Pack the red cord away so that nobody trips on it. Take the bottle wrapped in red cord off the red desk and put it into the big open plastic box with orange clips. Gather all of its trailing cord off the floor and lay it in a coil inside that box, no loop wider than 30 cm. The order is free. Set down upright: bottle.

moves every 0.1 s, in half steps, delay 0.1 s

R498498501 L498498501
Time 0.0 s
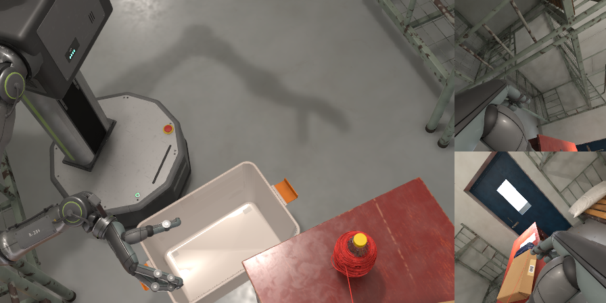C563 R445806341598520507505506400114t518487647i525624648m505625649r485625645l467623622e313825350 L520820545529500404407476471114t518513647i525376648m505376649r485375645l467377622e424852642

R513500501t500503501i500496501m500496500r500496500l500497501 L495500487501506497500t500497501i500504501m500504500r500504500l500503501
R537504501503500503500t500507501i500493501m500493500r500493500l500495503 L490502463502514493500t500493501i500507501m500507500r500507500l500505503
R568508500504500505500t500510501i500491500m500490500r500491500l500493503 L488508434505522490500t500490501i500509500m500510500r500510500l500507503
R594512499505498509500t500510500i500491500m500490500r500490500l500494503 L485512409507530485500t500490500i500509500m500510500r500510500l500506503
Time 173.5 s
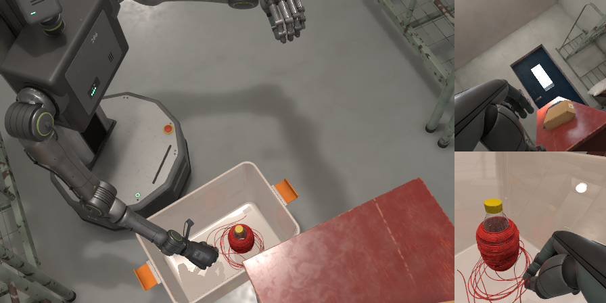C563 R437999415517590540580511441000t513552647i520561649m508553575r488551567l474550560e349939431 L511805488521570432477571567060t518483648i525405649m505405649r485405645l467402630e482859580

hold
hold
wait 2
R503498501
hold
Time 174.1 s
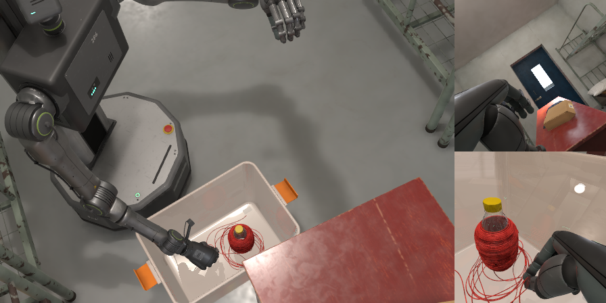C563 R437999414517591539580511441000t513552647i520561649m508553575r488551567l474550560e350939431 L511805489521570432477571567060t518483648i525405649m505405649r485405645l467402630e482859580

hold
hold
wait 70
R513494489498502501500
R528492477496502501500
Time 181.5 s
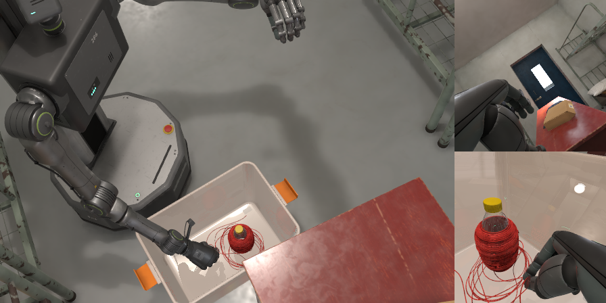C563 R438999414517591539580511441000t513552647i520561649m508553575r488551567l474550560e350938431 L511805489521570432477571567060t518483648i525405649m505405649r485405645l467402630e482859580

R544490464494504502500
R549490460495504504500
R551488464
R544488469494502502500
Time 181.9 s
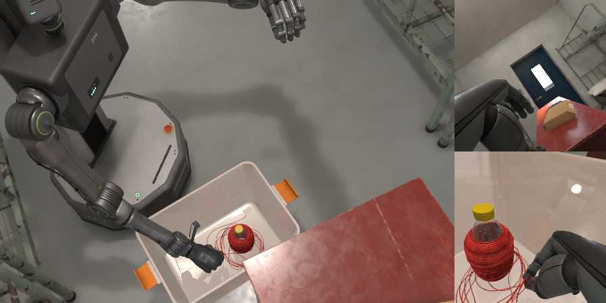C563 R444999410516592537579510439000t513552647i520561649m508553575r488551567l474550560e357936428 L511805489521570432477571567060t518483648i525405649m505405649r485405645l467402630e482859580

R531490480496502501500
hold
hold
hold
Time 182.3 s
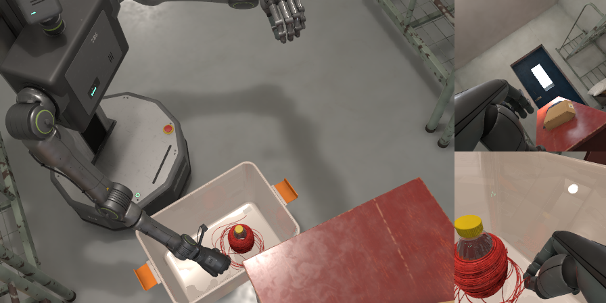C563 R449999406516592535578510438000t513552647i520561649m508553575r488551567l474550560e366933425 L511805488521570432477571567060t518483648i525405649m505405649r485405645l467402630e482859580

hold
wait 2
Rt508531485i506467483
Rt507516493i503484493m500499503r500499502l501499502
Rt505490500i499508499m500499507r500497508l501498504
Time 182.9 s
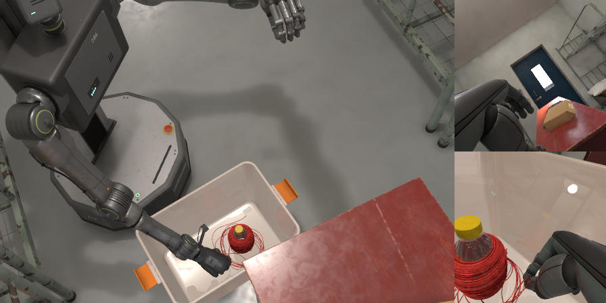C563 R450999405516593534578510438000t513552647i521561649m508553575r488551567l474550560e366933425 L511805489521570432477571567060t518483648i525405649m505405649r485405645l467402630e482859580

Rt504474501i497524501m500499512r500499507l501498509
Rt503474501i496527500m500499509r500499505l500499505
Rt500481500i497519500m500500506r500500502
Rt500492500r500500502l500500502
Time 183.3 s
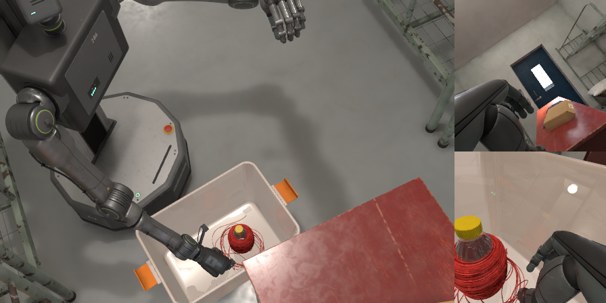C563 R450999405516593534578510438023t518528648i519584649m508551587r488549574l474547568e366933425 L511805489521570432477571567060t518483648i525405649m505405649r485405645l467402630e482859580

Rr500500502
Rr500500502
Rr500499502l500499501
hold
Rr500499501l501499501
hold
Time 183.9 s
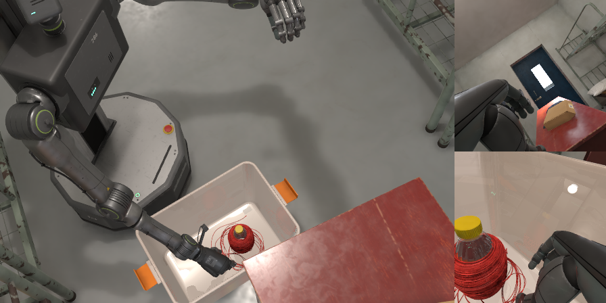C563 R450999405516593534578510438030t518522648i518588649m508552589r488548578l475546571e366933425 L511805488521570432477571567060t518483648i525405649m505405649r485405645l467402630e482859580

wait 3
R498492501
R498478501
R496460501
R494440500502498499500
R491424499
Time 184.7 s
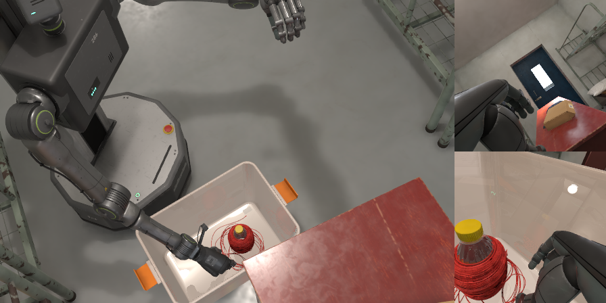C563 R450999406516593534578510438030t518522648i518588649m508552589r488548578l475546571e362934426 L511805488521570432477571567060t518483648i525405649m505405649r485405645l467402630e482859580

R488412496505498496500
R487394494509496495500
R485378489512496493500
R484366485518494491500
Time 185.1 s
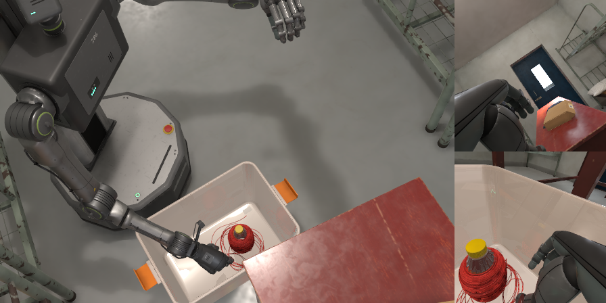C563 R448999405516592536579510439030t518522648i518588649m508552589r488548578l475546571e348938428 L511805489521570432477571567060t518483648i525405649m505405649r485405645l467402630e482859580

R480364482520494490500
R481362484522496492500
R482362486521498492500
R482360487518502496500
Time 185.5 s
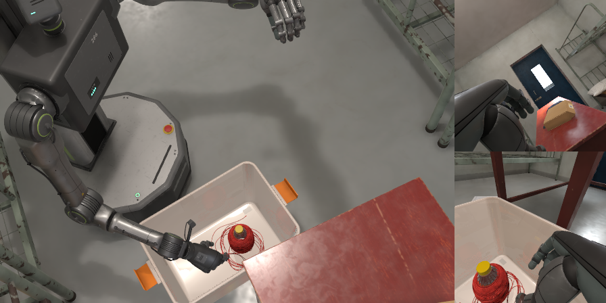C563 R446999403520587545580512442030t518522648i518589649m508552589r488548578l475546571e336939423 L511805488521570432477571567060t518483648i525405649m505405649r485405645l467402630e482859580

R482360492516504496500
R481360494514504497500
R480360497511504496500
R478362498509504496500
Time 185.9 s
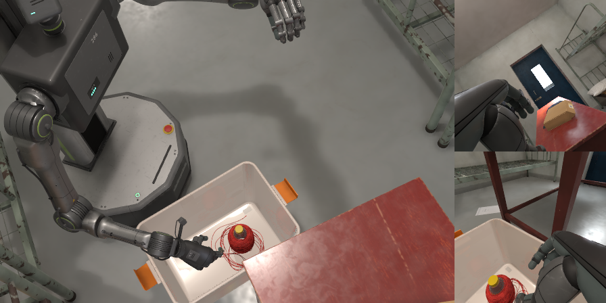C563 R443984401523583551579514441030t518522648i518589649m508552589r488548578l475546571e328937416 L511805488521570432477571567060t518483648i525405649m505405649r485405645l467402630e482859580

R476362498507504495500
R475364501505502496500
R474368504504502494500
R474378504502500495500
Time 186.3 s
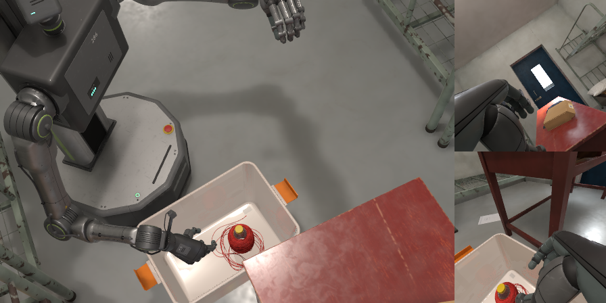C563 R439962400527581553578515439030t518522648i518589649m508552589r488548578l475546571e323934408 L511805488521570432477571567060t518483648i525405649m505405649r485405645l467402630e482859580

R474390504502500493500
R476406505502498493500
R481422505
R486448503500498496500
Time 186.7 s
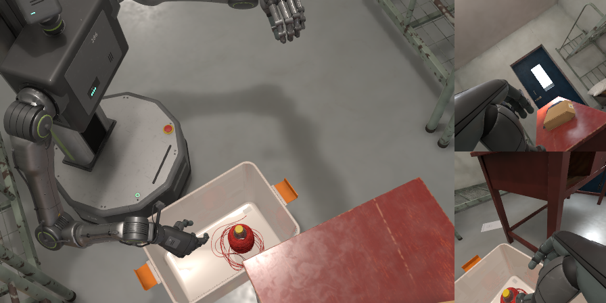C563 R435943401530579553577512438030t518522648i518589649m508552589r488548578l475546571e319929399 L511805488521570432477571567060t518483648i525405649m505405649r485405645l467402630e482859580

hold
hold
hold
hold
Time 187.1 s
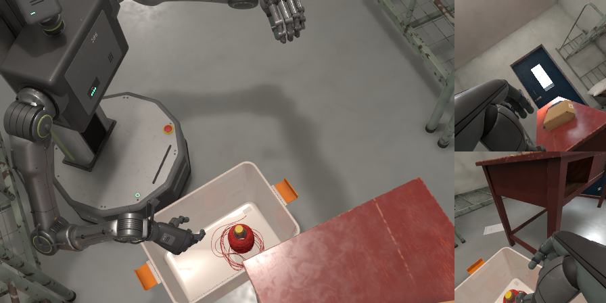C563 R434937401531579553578511438030t518522648i518589649m508552589r488548578l475546571e317927394 L511805488521570432477571567060t518483648i525405649m505405649r485405645l467402630e482859580

hold
hold
hold
hold
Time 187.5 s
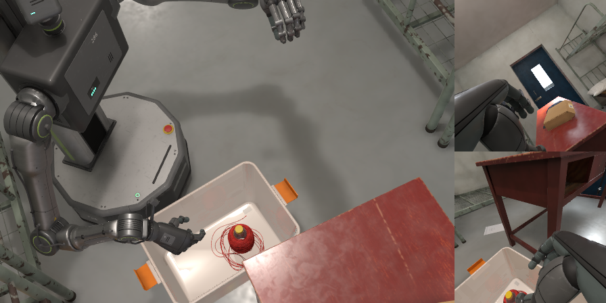C563 R434937401531579553578511439030t518522648i518589649m508552589r488548578l475546571e317927394 L511805488521571432477571567060t518483648i525405649m505405649r485405645l467402630e482859580

hold
hold
hold
hold
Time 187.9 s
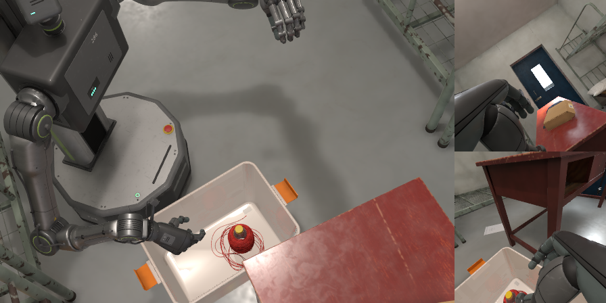C563 R434937401531579553578511439030t518522648i518589649m508552589r488548578l475546571e317927394 L511805488521571432477571567060t518483648i525405649m505405649r485405645l467402630e482859580

done
